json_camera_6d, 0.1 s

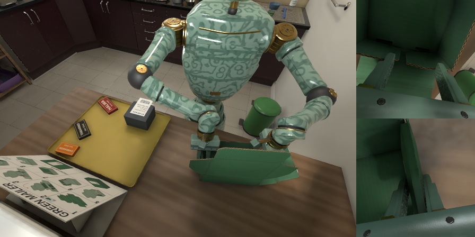R 104 184 711, -4 92 40, -100 -5 3, 24. L 332 150 687, -8 57 82, 5 -82 58, 64. Base. Camera 702, 2 -64 -77
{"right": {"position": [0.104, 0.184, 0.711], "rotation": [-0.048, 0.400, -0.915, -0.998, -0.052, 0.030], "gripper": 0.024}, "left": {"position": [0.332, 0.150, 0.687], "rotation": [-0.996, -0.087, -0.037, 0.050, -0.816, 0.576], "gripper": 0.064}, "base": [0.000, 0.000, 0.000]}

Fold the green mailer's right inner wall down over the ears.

{"right": {"position": [0.100, 0.186, 0.711], "rotation": [-0.040, 0.401, -0.915, -0.998, -0.061, 0.017], "gripper": 0.000}, "left": {"position": [0.333, 0.155, 0.691], "rotation": [-0.996, -0.083, -0.036, 0.048, -0.819, 0.572], "gripper": 0.064}, "base": [0.000, 0.000, 0.000]}
